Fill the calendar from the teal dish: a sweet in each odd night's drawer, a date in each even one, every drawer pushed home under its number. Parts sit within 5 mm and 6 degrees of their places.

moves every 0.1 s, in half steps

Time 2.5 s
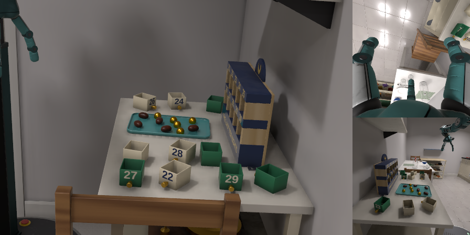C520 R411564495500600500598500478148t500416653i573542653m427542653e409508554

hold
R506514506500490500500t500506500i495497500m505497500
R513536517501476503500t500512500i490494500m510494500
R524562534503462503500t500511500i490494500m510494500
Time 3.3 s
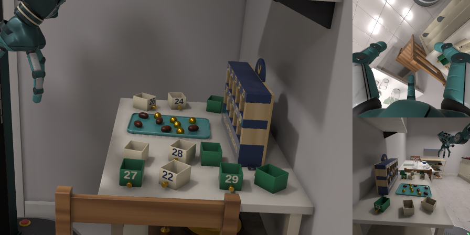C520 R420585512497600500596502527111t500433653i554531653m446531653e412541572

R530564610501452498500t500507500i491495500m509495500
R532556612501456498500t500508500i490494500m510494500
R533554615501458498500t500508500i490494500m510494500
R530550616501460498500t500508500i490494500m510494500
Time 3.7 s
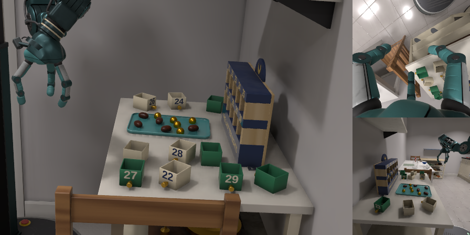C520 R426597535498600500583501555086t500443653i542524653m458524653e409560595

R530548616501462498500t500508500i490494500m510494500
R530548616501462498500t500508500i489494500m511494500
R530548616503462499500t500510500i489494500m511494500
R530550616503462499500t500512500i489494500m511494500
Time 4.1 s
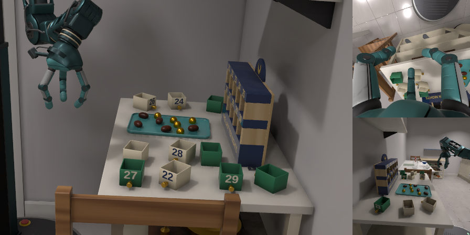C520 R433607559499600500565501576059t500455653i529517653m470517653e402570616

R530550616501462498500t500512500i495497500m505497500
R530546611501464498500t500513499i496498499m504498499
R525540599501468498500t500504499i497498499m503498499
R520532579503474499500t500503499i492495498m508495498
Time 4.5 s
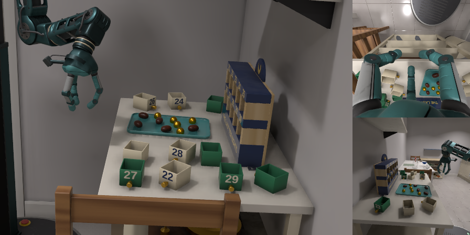C520 R438616581500600499545501590042t500467652i524514652m476514652e392573630

R515524556503480499500t500502500i499500500m501499500
R510514533503488499500t500504500
R506508515t500504501
Rt500501500i499499500m501499500
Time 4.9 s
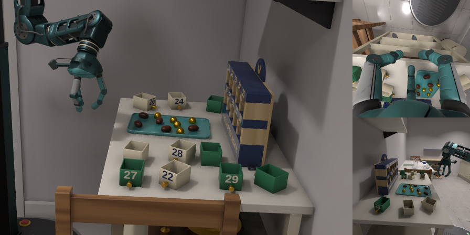C520 R440618587500600500538500593038t500471653i523513652m477513652e389573633

R500500500500500500500t500505498i492495497m508495497
Rt500502500i501500500m499501500
R500500500
Rt500499501
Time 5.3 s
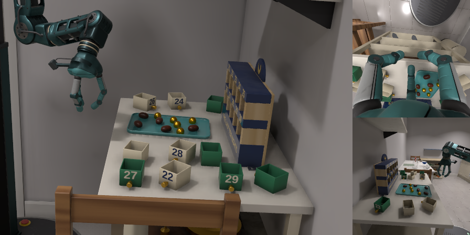C520 R440618587500600500538500593036t500473652i522513652m478513652e389573633

B500500498
B500500493
B500500485
B500500477
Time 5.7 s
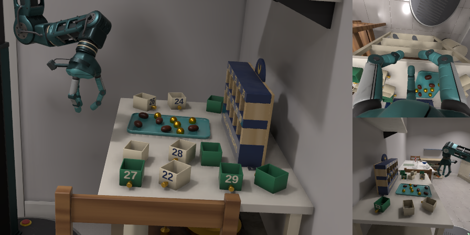C520 R439619585500600500540500592037t500473652i523513652m477514652e389573632

B500500469
B500500462
B500500454
R498500499 B500500448
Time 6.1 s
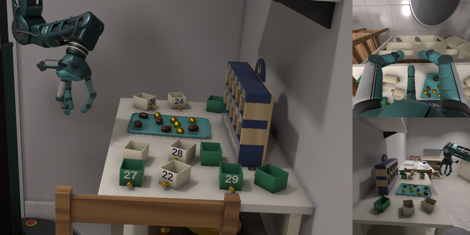C520 R432619577500600500550500586037t500473652i523513652m477514652e388573630

B500500441
B500500436
B500500430
B500500426
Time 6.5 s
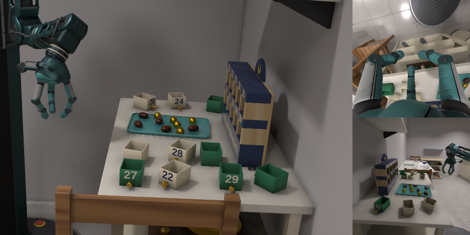C520 R419619566500600500566500575037t500473652i523513652m477514652e386573626

B500500422
R499500497 B500500418
B500500415
B500500412
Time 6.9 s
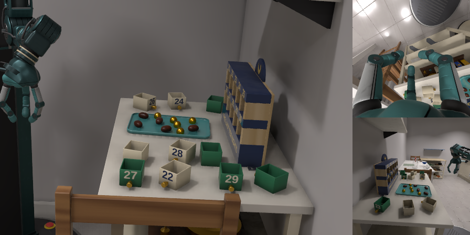C520 R401619555500600500581500558037t500473652i523513652m477514652e383573622

B500500411
B500500410
B500500411
B500500412
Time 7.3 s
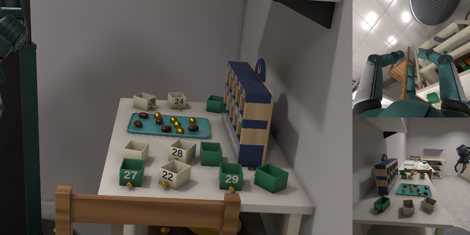C520 R379619549500600500593500536037t500473652i523513652m477514652e378573618

B500500414
B500500416
B500500419
B500500423
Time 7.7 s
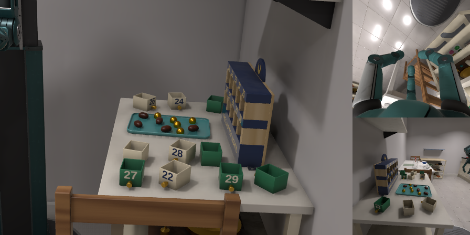C520 R357619549500600500599500513037t500473652i523513652m477514652e373573616

B500500427
R502500501 B500500432
B500500438
B500500444
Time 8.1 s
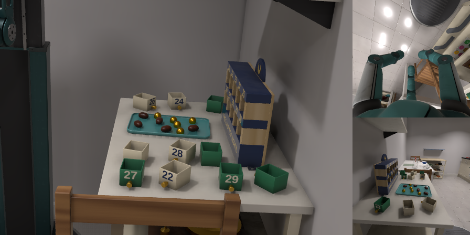C520 R340619552500600500600500494037t500473652i523513652m477514652e368573615

B500500450
B500500457
B500500465
B500500473
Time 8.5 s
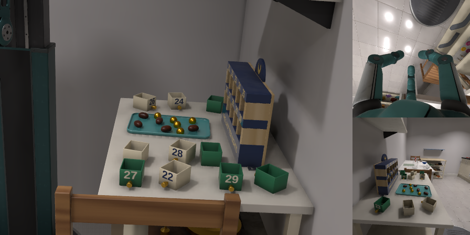C520 R330619556500600500598500482037t500473652i523513652m477514652e365573615

B500500480
R503500499 B500500488
B500500496
B502500506
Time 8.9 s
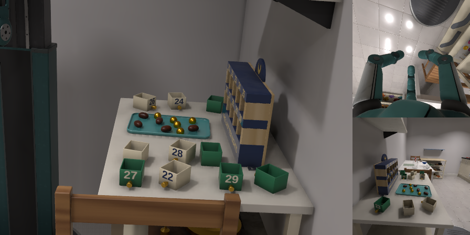C520 R328619557500600500598500479037t500473652i523513652m477514652e364573615

B506500515
B510500526
R501500496 B513500535
B516501544
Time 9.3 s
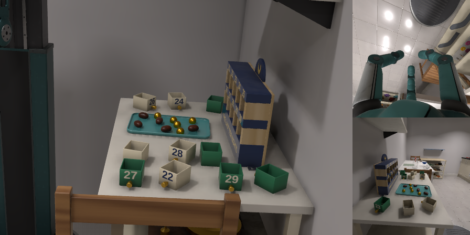C520 R335618550500600500599500487037t500473652i523513652m477514652e366573612

B519501551
B522501558
R502500501 B525501565
B527502572
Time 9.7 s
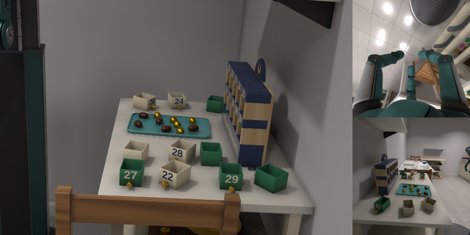C520 R351618536500600500600500504037t500473652i523513652m477514652e370573603

B529502577
B530502580
B531503582
R502500501 B532503587
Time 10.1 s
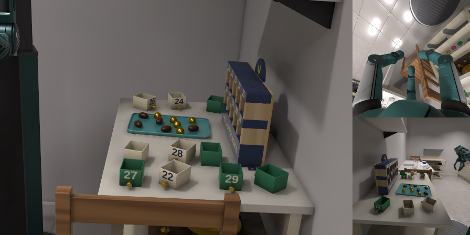C520 R376619523500600500596500527037t500473652i523513652m477514652e379573593

B533503586
B533503584
B533503584
B532503583
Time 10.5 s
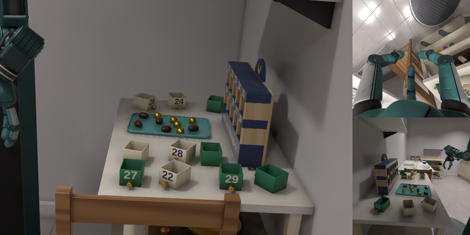C520 R405619515500600500587500550037t500473652i523513652m477514652e391573584

B530503579
B528502574
B526502568
B524502563
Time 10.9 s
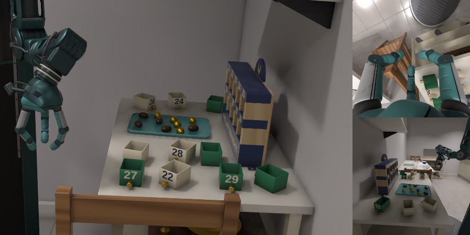C520 R431619515500600500574500567037t500473652i523513652m477514652e403573578

B521502557
B519502548
B516501540
R498498499 B512501532
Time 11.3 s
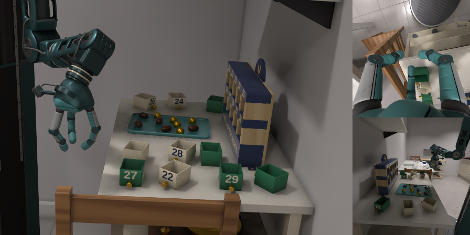C520 R447619517500600500565500576037t500473652i523513652m477514652e412573576

B508501523
B505501514
R496500501
hold
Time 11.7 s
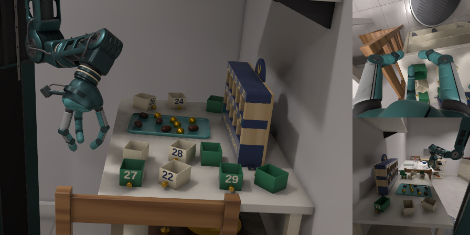C520 R451619518500600500562500578037t500473652i523513652m477514652e414573576

hold
hold
hold
R507510522500512494500 B500500500
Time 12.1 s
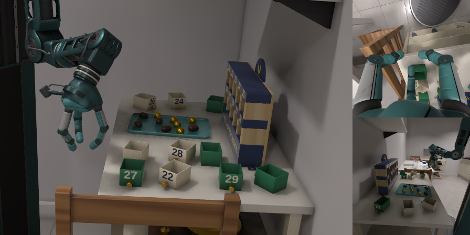C520 R451619518500600500563500578037t500473652i523513652m477514652e414573576

R514520547500526487500
R520528572501538479500
R524534584501544473500
R526536591503548472500
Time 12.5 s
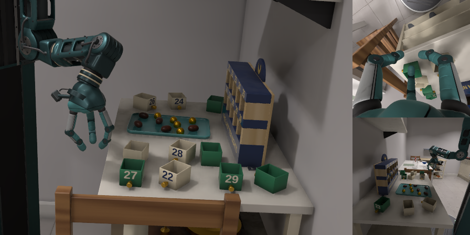C520 R456625533516599498581489558038t500473652i523513652m477514652e408573581

R527536594507550473500
R528534592511548474500
R529534590513546475500
R529530588514546477500
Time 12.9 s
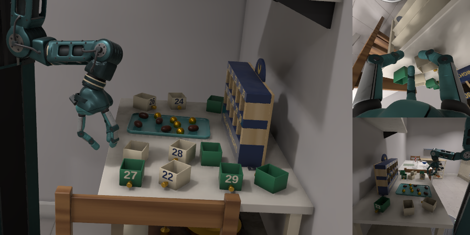C520 R462632552532595495592471527038t500473652i523513652m477514652e399572584

R531524589517546480500
R533518589518546485500
R535514590521546488500
R541508592522548493500
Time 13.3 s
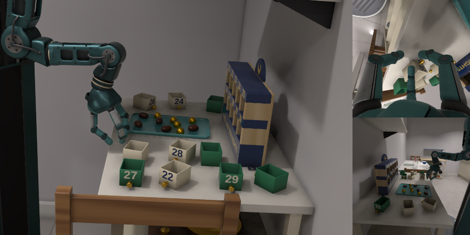C520 R469635570539592494592460492038t500473652i523513652m477514652e396572581

R544502593522548499500
R548496595524550504500
R551490598525552508500
R556484602525554515500
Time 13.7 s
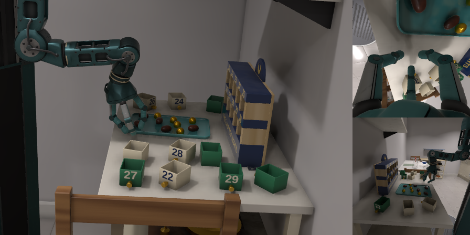C520 R478634589533594494583468455038t500473652i523513652m477514652e405573578

R559478607523554520500
R562476610521556526500
R564476610520560528500
R561482601516558527500
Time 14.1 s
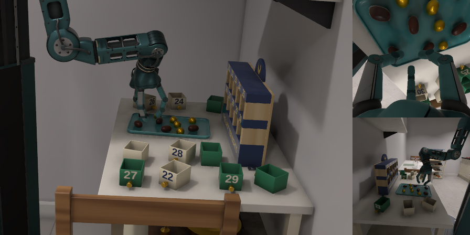C520 R489630611514599497561489422038t500473652i523513652m477514652e425572582

R551488587513552525500
R536492563508538520500
R524496540506526513500
R513498519504514506500
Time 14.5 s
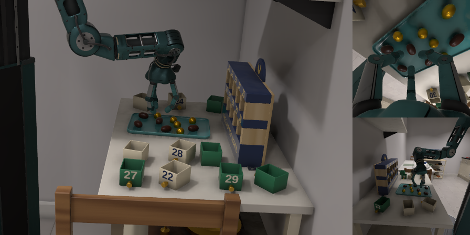C520 R495629623500600499541499409038t500473652i523513652m477514652e439569587

R506500508
hold
R502500501500500500500
hold
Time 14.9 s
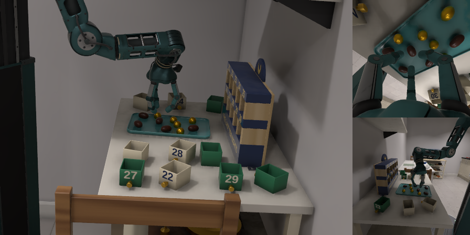C520 R496629623500600500540500408038t500473652i523513652m477514652e440568587

hold
hold
R498520499500506500500
R496540501501510498500
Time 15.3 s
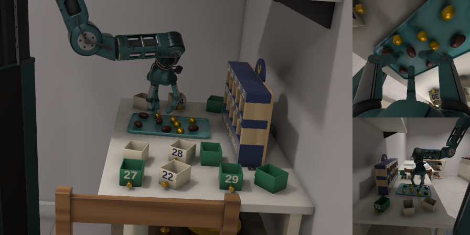C520 R495632623500600500537500407038t500473652i523513652m477514652e440568587

R496546501500508500500
R498538499t500503500i498499500m502499500
R502526501t500505500i496498500m504498500
R500518500t500505500
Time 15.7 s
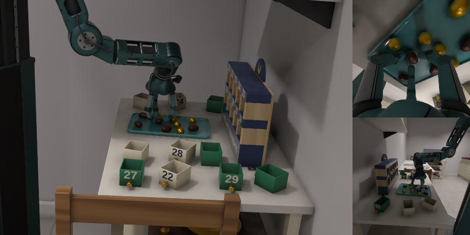C520 R495639623500600500535500406032t500476652i521512652m479512652e440568587

R500508500t500505500i496498500m504498500
Rt500505500i496498500m504498500
Rt500502500i496498500m504498500
Ri498499499m501499499
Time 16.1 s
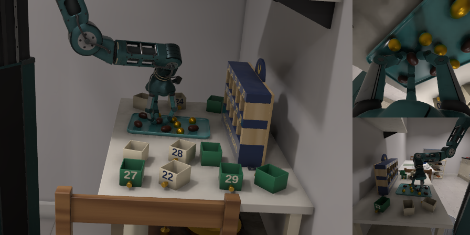C520 R495640623500600500535500406026t500479653i519511653m481511653e440568587

R500502500t500505497i494497497m505497497
Rt500506497i493496496m506496497
R500498500
R500480500
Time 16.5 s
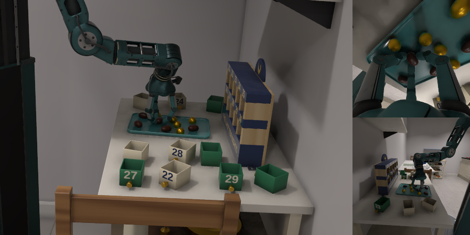C520 R495639623500600500535500406024t500480652i518510652m482510652e440568587

R498462506500502500500
R487456533500510500500i494497498
R474460565500518500500
R466466588498524499500
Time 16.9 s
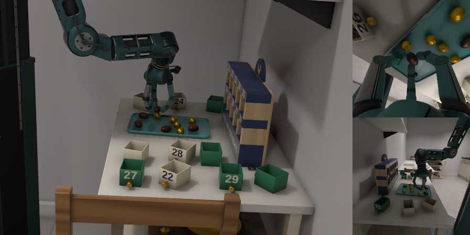C520 R492631632500600500527500404024t500480652i518511652m482510652e437569589

R462470599500526500500
R461474603500526500500
R459478602502526501500
R464484593503526499500
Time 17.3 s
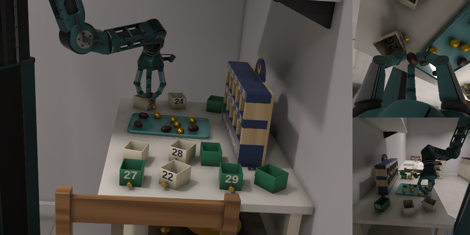C520 R484626653500600499509499400024t500480652i518511652m482510652e433569594

R466492581500524500500
R476498559500518500500
R484500541502512501500
R491500520
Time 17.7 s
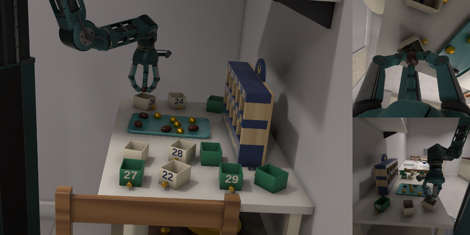C520 R479625664500600500497500400024t500480652i518511652m482510652e433568600

R496500507
R500500500
hold
hold
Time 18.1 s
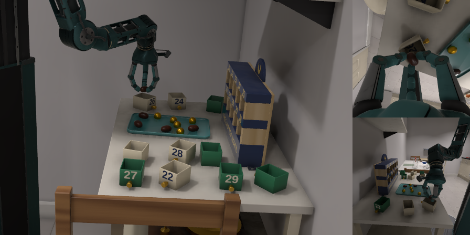C520 R479625665500600500497500400024t500480652i518511652m482510652e432568600

R498516499
R496530499501502498500
R497530497
R499516497500500500500t500503499i495497498m504498498
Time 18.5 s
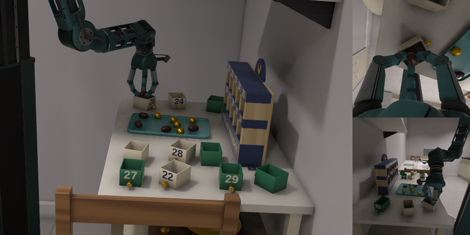C520 R479630664501600500496500400024t500480652i518511652m482510652e432568599

R500506500t500501499i498499499m501499499
R500502500t500499500i501500500m499500500
Rt500499500i501501500m499501500
Rt500498500i502501500m498501500
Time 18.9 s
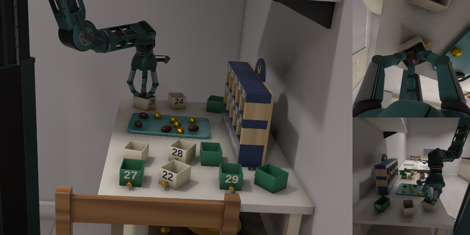C520 R479631664500600500497500400027t500479652i520512652m482511651e432568600

Rt500498500i502501500m497502501
Rt500497500m497502501
Rm496502501
R500498500t500496500i501501500m494503501
